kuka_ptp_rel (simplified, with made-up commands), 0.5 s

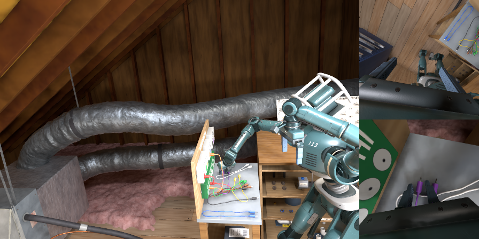R joints 80 65 -104 102 50 -86 125, 448 -456 16, 13 -56 -82, -98 -21 -1, 30. L joints 160 48 -118 98 -43 110 -132, 331 251 448, 0 0 -100, 0 -100 0, 110. Torso joints 378. Base. Camera 886 1316 1038, -10 -94 -32, -98 14 -11

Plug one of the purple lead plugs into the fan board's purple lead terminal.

R: PTP_REL {A1 -0.02, A2 -0.07, A3 0.10, A4 -0.19, A5 0.28, A6 -0.05, A7 -0.15}
R: GRIP(0.4)
L: PTP_REL {A1 -0.02, A2 -0.04, A3 0.00, A4 -0.05, A5 0.00, A6 0.01, A7 -0.02}
